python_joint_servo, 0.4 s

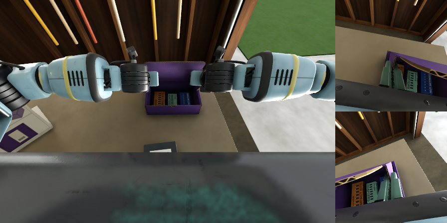R joints 101 37 -97 118 36 -80 92, 535 -137 1024, 72 -1 -69, -5 -100 -3, 2. L joints 97 29 -93 114 34 -85 91, 537 89 1023, 73 1 -68, 3 -100 1, 2. Torso joints 488. Base. Head 0 56. Camera 122 0 1399, 56 0 -83, 0 -100 0
right.servo_j([1.755, 0.654, -1.691, 2.062, 0.629, -1.394, 1.609])
right.gripper.move(0.002)
left.servo_j([1.693, 0.511, -1.627, 1.989, 0.597, -1.481, 1.589])
left.gripper.move(0.002)
torso.move(0.488)
base.move(0.000, 0.000, 0.000)
head.move(-0.001, 0.977)

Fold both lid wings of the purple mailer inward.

right.servo_j([1.542, 0.630, -1.922, 2.133, -0.159, -1.541, 1.902])
right.gripper.move(0.000)
left.servo_j([1.530, 0.479, -1.901, 2.071, -0.135, -1.612, 1.869])
left.gripper.move(0.000)
head.move(0.000, 0.977)
